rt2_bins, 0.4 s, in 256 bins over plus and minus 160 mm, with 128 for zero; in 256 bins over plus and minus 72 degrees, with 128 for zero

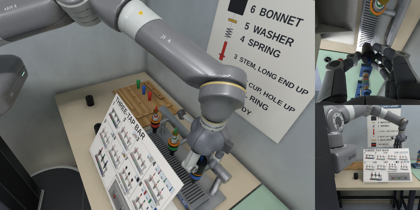R 705 -313 216, 6 3 -100, 89 46 7, 37, tips 0 -29 176, 30 23 177, 0 32 179, -30 23 177. Camera 473 -584 703, 22 73 -65, 97 -24 6

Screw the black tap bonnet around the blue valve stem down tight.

0 128 128 128 128 128 127 178 128 122 128 128 133 128 128 135 128 128 133 128
